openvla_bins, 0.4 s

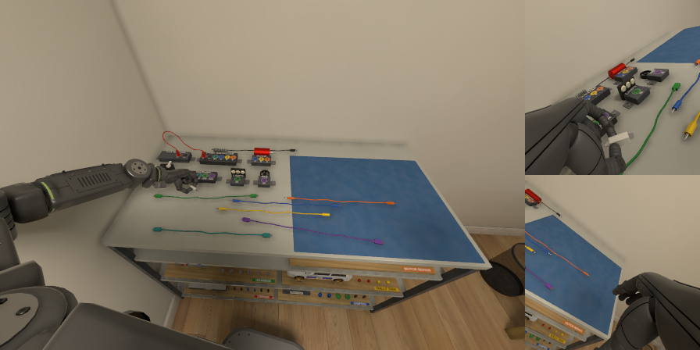R 475 134 298, 0 68 73, 23 -72 66, 81, tips 13 -10 103, 18 89 104, 3 90 105, -11 90 102, -24 88 86. L -253 50 722, 37 69 62, -44 72 -54, 0, tips 14 -30 90, 17 -46 92, 6 -38 53, -8 -35 48, -18 -35 43. Base. Head 14 47. Camera 621, 0 -68 -73

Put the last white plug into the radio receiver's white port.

128 128 128 128 128 128 255 128 128 128 128 128 128 128 128 128 128 128 128 128 128 128 123 101 123 166 135 169 1 128 128 128 128 128 128 128 128 128 128 128 128 128 128 128 128 128 128 128 128
